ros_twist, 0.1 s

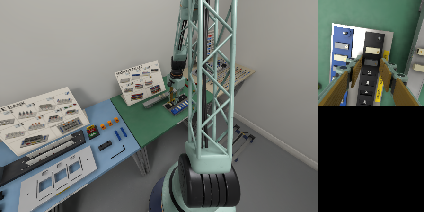R 549 -359 57, 0 0 -100, 100 5 0, 45. Camera 45 162 717, 56 -41 -71, -59 -81 0

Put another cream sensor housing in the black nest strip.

twist: {linear: {x: 0.027, y: 0.005, z: 0.130}, angular: {x: 0.00, y: 0.00, z: 0.00}}
gripper: {position: 0.045}
